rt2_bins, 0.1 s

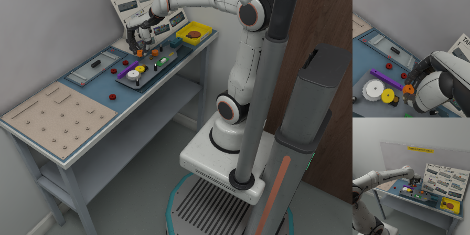R 559 -82 103, 0 1 -100, 100 -4 0, 18, tips 21 48 176, 34 88 178, 8 88 177, -15 60 80, -31 59 73. Base. Camera -232 810 872, 40 -59 -70, -83 -56 0

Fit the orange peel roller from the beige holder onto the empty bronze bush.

0 129 114 127 127 129 134 248 128 128 128 128 128 128 128 128 128 128 128 128 128 128 128 128 128 128
